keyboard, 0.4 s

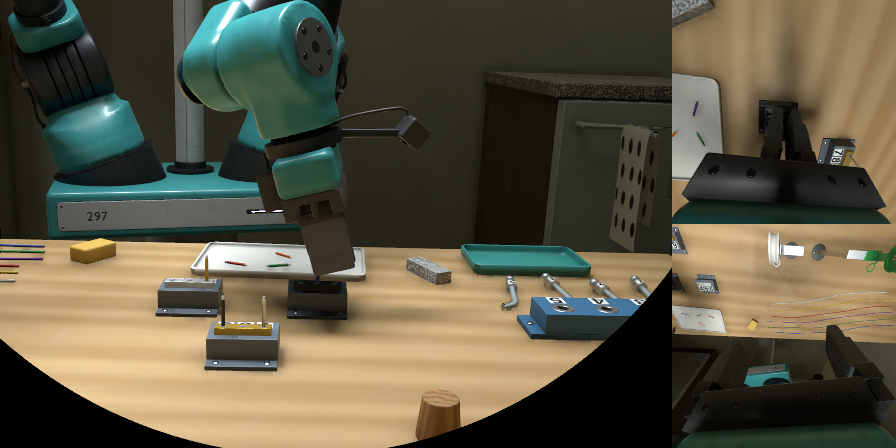R -385 -78 623, 0 100 0, -96 0 -27, 94. L 3 193 647, 27 96 -1, -5 0 -100, 8. Camera 1067, 1 24 97, 100 -3 0

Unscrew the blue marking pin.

L> a3 s8 e38
